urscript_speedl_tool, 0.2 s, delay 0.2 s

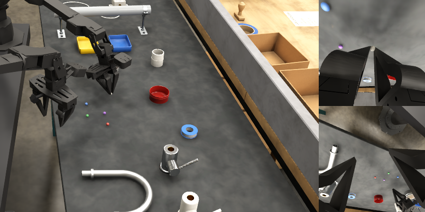R -219 847 1020, 0 100 1, -80 0 61, 66. L -78 939 1295, 26 94 -20, 60 0 80, 8. Camera 977, 6 61 79, 100 -9 0

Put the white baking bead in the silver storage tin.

speedl(in_tool([0.000, 0.000, 0.000, 0.00, 0.00, 0.00]), a=5) # right
rq_move(1) # right
speedl(in_tool([0.113, 0.143, -0.074, -0.09, 0.01, -0.27]), a=5) # left
rq_move(239) # left
